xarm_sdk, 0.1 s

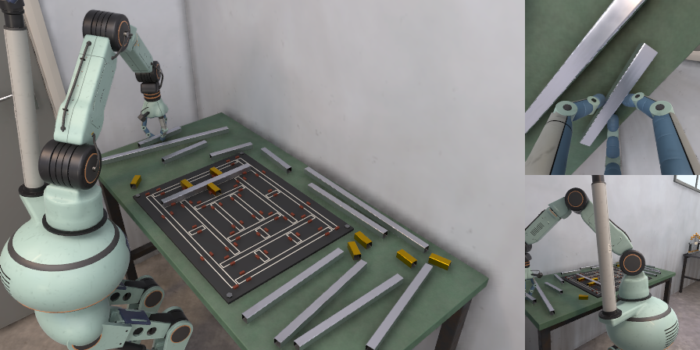R 359 357 11, 0 0 -100, -8 100 0, 29, tips 0 -21 148, 20 13 147, -20 13 147. Base. Camera -239 -1112 844, 49 67 -56, 79 -61 -3
arm.set_servo_cartesian([358.6, 357.1, 10.6, 179.8, 0.1, -175.2])
arm.set_gripper_position(175)
arm.move_thumb(0.0, -20.8, 148.4)
arm.move_index(19.8, 12.5, 147.0)
arm.move_middle(-20.1, 12.5, 147.1)
base.move(0.0, 0.0, 0.0)

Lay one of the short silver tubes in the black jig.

arm.set_servo_cartesian([358.3, 357.1, 10.9, 179.8, 0.1, -175.2])
arm.set_gripper_position(82)
arm.move_thumb(0.0, -10.3, 143.9)
arm.move_index(19.8, 10.5, 146.0)
arm.move_middle(-19.1, 10.1, 146.1)
base.move(-0.2, 0.0, 0.0)
